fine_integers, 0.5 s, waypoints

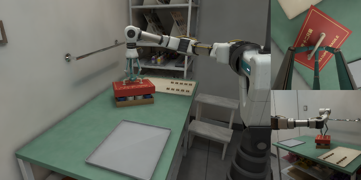R 626 -371 147, 1 -3 -100, -42 91 -3, 5, tips 0 -12 199, 4 6 197, -4 6 197. Base. Camera 317 772 548, 23 -90 -37, -97 -24 -3
62648,-37106,14748,-6819,30652,-460,516,0,-1172,19857,385,646,19710,-429,640,19705,0,0,0

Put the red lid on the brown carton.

62772,-37052,10531,-6799,30581,-1360,2129,0,1134,18954,-1797,-963,18512,1679,-952,18510,-2,10,-1
